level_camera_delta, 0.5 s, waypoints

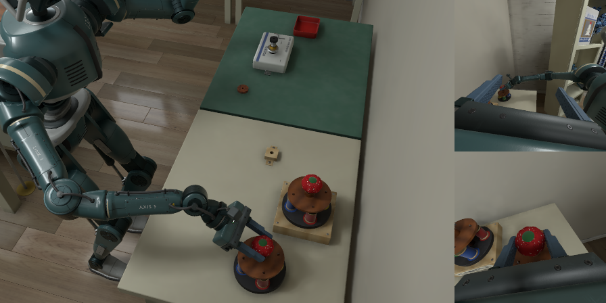R 85 980 534, 79 53 -30, -35 0 -94, 54. L -102 612 1110, -17 7 -98, -96 23 18, 110. Base. Camera 1947, 0 76 65, 100 0 0

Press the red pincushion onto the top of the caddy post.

R499511500500500500490 L500500500 B500500500
